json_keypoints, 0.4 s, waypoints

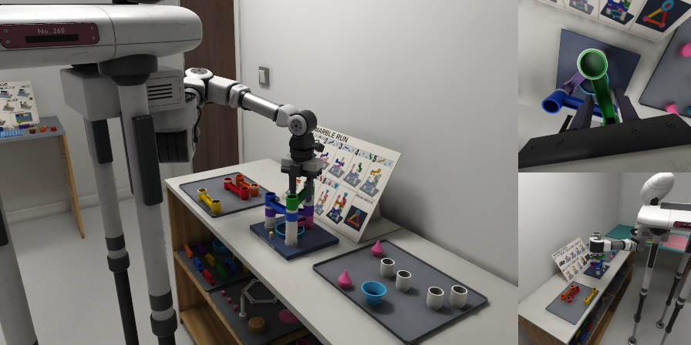R 615 -43 150, 0 0 -100, 41 -91 0, 40. Base. Camera -147 -910 662, 54 76 -35, 81 -58 -2
{"arm": {"points": [615.0, -43.2, 270.1, 602.7, -15.4, 150.2, 627.5, -70.1, 150.0]}, "base": [0.0, 0.0, 0.000]}

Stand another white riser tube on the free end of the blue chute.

{"arm": {"points": [614.8, -45.5, 297.0, 602.6, -17.7, 177.0, 627.3, -72.4, 176.9]}, "base": [-0.1, 0.1, 0.000]}
